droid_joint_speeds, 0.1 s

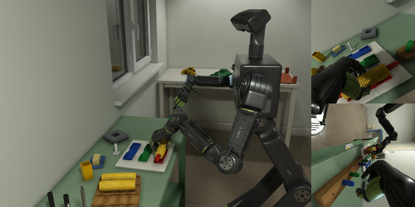R joints -2 59 0 105 104 -62 -116, 433 -312 116, 65 17 -74, -25 97 1, 17, tips 15 24 125, 15 69 126, 6 44 74, -10 40 66, -22 39 59. L joints 15 21 -28 114 21 -77 37, 454 91 63, -4 -26 -96, -100 10 1, 37, tips 15 -21 125, 21 -72 125, 4 -73 125, -13 -72 122, -27 -69 109. Torso joints 463. Base. Camera 231 1324 743, 19 -92 -34, -98 -19 -3

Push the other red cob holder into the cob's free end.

[0.00, 0.00, 0.00, 0.00, 0.00, 0.00, 0.00, 0.82, 0.000, 0.000, 0.000, 0.000, 0.000, 0.000, 0.000, 0.000, 0.000, 0.000, 0.000, 0.000, 0.000, 0.000, 0.000, -0.06, 0.00, -0.02, -0.11, -0.03, 0.15, -0.03, 0.77, 0.000, 0.000, 0.000, 0.000, 0.000, 0.000, 0.000, 0.000, 0.000, 0.000, 0.000, 0.000, 0.000, 0.000, 0.000, 0.000, 0.000, 0.000, 0.00]
